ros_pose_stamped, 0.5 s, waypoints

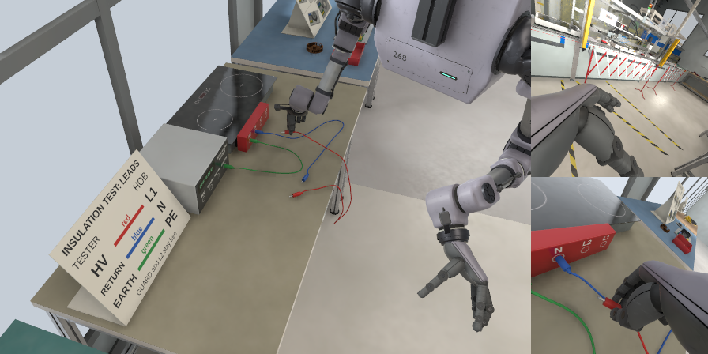R -104 -549 65, 12 5 -99, -71 -70 -12, 6, tips 15 38 124, 22 60 125, 5 58 125, -12 44 55, -28 40 51. L 361 309 331, 83 9 -55, 17 -98 9, 96, tips 15 12 123, 26 -105 124, 5 -106 125, -16 -106 122, -40 -102 103. Base. Camera 971 389 1158, -51 -52 -69, -71 71 0
right_pose: {position: {x: -0.1037, y: -0.5488, z: 0.0655}, orientation: {x: -0.920, y: 0.387, z: -0.048, w: 0.048}}
right_gripper: {position: 0.0064}
right_thumb: {thumb_x: 0.0148, thumb_y: 0.0376, thumb_z: 0.1238}
right_index: {index_x: 0.0216, index_y: 0.0599, index_z: 0.1253}
right_middle: {middle_x: 0.0050, middle_y: 0.0581, middle_z: 0.1248}
right_ring: {ring_x: -0.0118, ring_y: 0.0436, ring_z: 0.0554}
right_little: {little_x: -0.0277, little_y: 0.0400, little_z: 0.0508}
left_pose: {position: {x: 0.3612, y: 0.3089, z: 0.3308}, orientation: {x: -0.875, y: -0.094, z: -0.475, w: 0.002}}
left_gripper: {position: 0.0960}
left_thumb: {thumb_x: 0.0150, thumb_y: 0.0120, thumb_z: 0.1231}
left_index: {index_x: 0.0259, index_y: -0.1054, index_z: 0.1244}
left_middle: {middle_x: 0.0050, middle_y: -0.1062, middle_z: 0.1253}
left_ring: {ring_x: -0.0161, ring_y: -0.1064, ring_z: 0.1217}
left_little: {little_x: -0.0397, little_y: -0.1020, little_z: 0.1032}
base: {forward: 0.0000, left: 0.0000, turn_left: 0.000}

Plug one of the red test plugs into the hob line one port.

right_pose: {position: {x: -0.1706, y: -0.6272, z: 0.0500}, orientation: {x: -0.849, y: 0.524, z: -0.059, w: 0.047}}
right_gripper: {position: 0.0000}
right_thumb: {thumb_x: 0.0179, thumb_y: 0.0633, thumb_z: 0.1129}
right_index: {index_x: 0.0206, index_y: 0.0459, index_z: 0.1202}
right_middle: {middle_x: 0.0050, middle_y: 0.0462, middle_z: 0.1188}
right_ring: {ring_x: -0.0116, ring_y: 0.0436, ring_z: 0.0553}
right_little: {little_x: -0.0273, little_y: 0.0392, little_z: 0.0513}
left_pose: {position: {x: 0.3614, y: 0.3090, z: 0.3304}, orientation: {x: -0.875, y: -0.094, z: -0.475, w: 0.003}}
base: {forward: 0.0002, left: 0.0002, turn_left: 0.000}
